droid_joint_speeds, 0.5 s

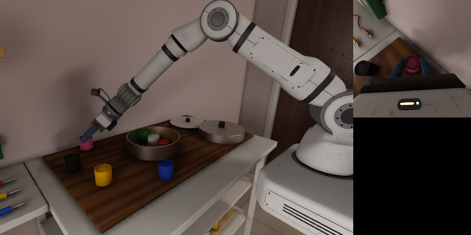R joints -31 52 83 -97 -17 -99, 691 455 63, 41 59 -69, 82 -58 -1, 43. Torso joints 463. Camera -18 667 357, 70 -65 -30, -67 -74 4

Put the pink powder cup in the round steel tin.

[0.12, -0.36, 0.47, 0.18, -0.16, -0.38, 0.70, 0.000]
